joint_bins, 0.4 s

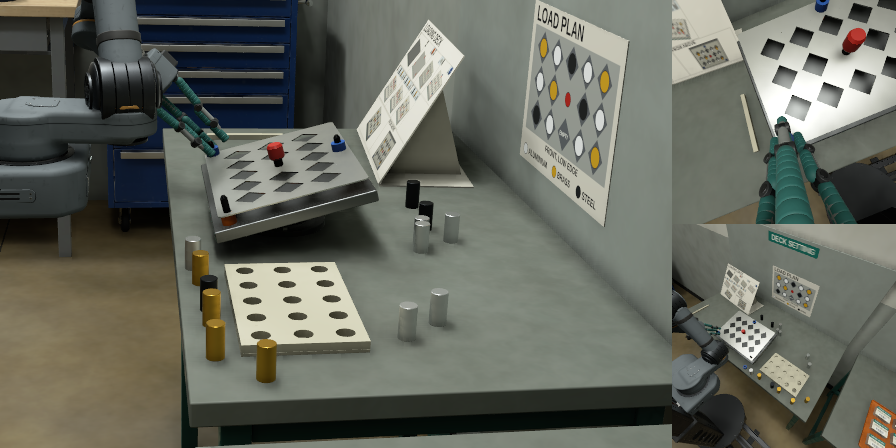R joints 5 -106 22 135 -74 65 110, 378 230 921, 71 -5 -70, 22 -93 29, 28. Torso joints 697. Base. Camera 224 -1792 1483, 18 93 -33, 98 -18 5

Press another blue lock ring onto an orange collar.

128 128 128 128 128 128 128 87 128 128 128 128
